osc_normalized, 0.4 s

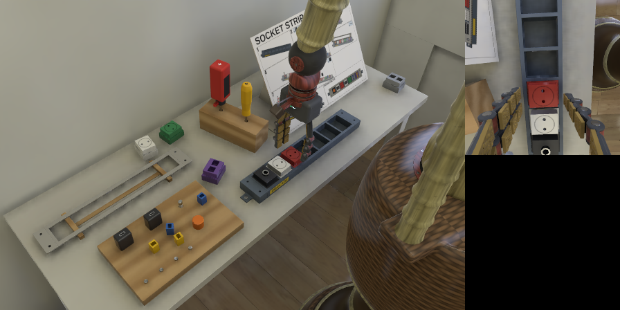R 387 143 71, 1 0 -100, -96 -28 -1, 66. Base. Camera -268 649 879, 62 -31 -72, -44 -90 0

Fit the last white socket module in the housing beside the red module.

[0.193, 0.428, 0.188, -0.005, 0.011, -0.041, -0.01, 0.000, 0.000, 0.000]
